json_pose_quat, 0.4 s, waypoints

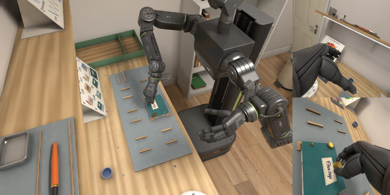R 453 46 72, 0 -1 -100, 71 71 -1, 13, tips 13 25 104, 20 52 105, 5 51 105, -9 36 47, -18 35 43. L 397 454 410, 72 -56 -41, -64 -76 -8, 81, tips 13 10 103, 18 -89 104, 3 -90 105, -11 -90 102, -24 -88 86. Base. Camera 637 735 946, -14 -63 -76, -95 30 -7
{"right": {"position": [0.453, 0.046, 0.072], "rotation": [0.004, 0.382, 0.924, -0.005], "gripper": 0.013, "thumb": [0.013, 0.025, 0.104], "index": [0.020, 0.052, 0.105], "middle": [0.005, 0.051, 0.105], "ring": [-0.009, 0.036, 0.047], "little": [-0.018, 0.035, 0.043]}, "left": {"position": [0.397, 0.454, 0.410], "rotation": [0.153, 0.782, -0.308, 0.520], "gripper": 0.081, "thumb": [0.013, 0.010, 0.103], "index": [0.018, -0.089, 0.104], "middle": [0.003, -0.090, 0.105], "ring": [-0.011, -0.090, 0.102], "little": [-0.024, -0.088, 0.086]}, "base": [0.000, 0.000, 0.000]}

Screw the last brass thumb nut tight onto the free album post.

{"right": {"position": [0.418, 0.123, 0.064], "rotation": [0.000, 0.253, 0.968, -0.004], "gripper": 0.000, "thumb": [0.014, 0.036, 0.101], "index": [0.019, 0.046, 0.103], "middle": [0.004, 0.046, 0.103], "ring": [-0.009, 0.036, 0.046]}, "left": {"position": [0.397, 0.455, 0.410]}}
